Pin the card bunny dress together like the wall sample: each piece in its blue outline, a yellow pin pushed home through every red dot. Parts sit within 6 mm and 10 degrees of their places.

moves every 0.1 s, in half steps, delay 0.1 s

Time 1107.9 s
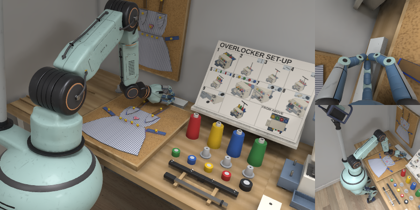C530 R528662559580534548471594482005t500490646i509505646m490505646e469557506

hold
hold
hold
R502496501
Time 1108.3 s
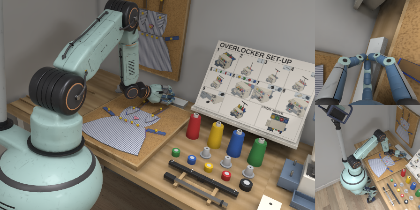C530 R528662559580534548471594482005t500490646i509505646m490505645e469557506

R502494501m507497497
R500496500m505497498
R497500500500502500500
Rt500502502i498499502m500500503
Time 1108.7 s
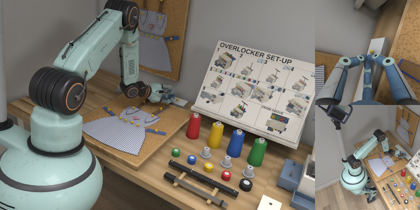C530 R528662559581534548470594482000t500492645i506503645m493503644e469557505

Rm501500502
Rt500503501
Rt500500499i501500499m501500500
R498494499499500502500t500490499i508505499m493504500
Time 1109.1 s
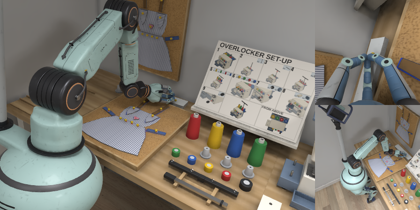C530 R528662559581534548470594483000t500492648i507504648m492504647e469557506

R497488498499500504500
R495484496496502512500m493504500
R495484496494502521500i504502500
R497484498493502525500
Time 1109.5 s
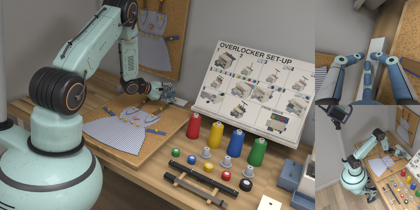C530 R527659559578543546462590480018t500482647i514509647m486508647e468550502

R498484496490504525500
R500486497493504522500
R498490499495502516500
R497494500497500510500
